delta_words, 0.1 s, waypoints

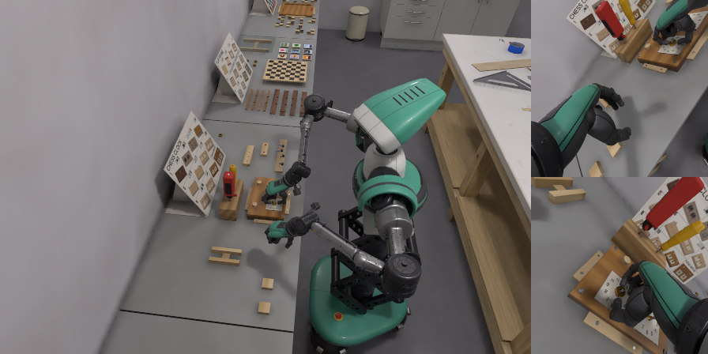R 45 1251 1174, -1 100 2, -100 -1 2, 14, tips 17 26 106, 18 67 108, 7 44 65, -10 42 57, -22 41 53. L 61 1161 898, 0 100 0, 84 0 -54, 44, tips 15 -17 124, 24 -77 125, 7 -77 125, -10 -40 66, -21 -39 59. Base. Camera 2155, 0 68 73, 100 -1 0

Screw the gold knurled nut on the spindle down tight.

R left 1 up 1 ccw 17 open 1t500501500i500500500m500499505r500499504l501499503 L left 1 close 1t500499500i500501500m499500500r500500500l501500500 B500500500
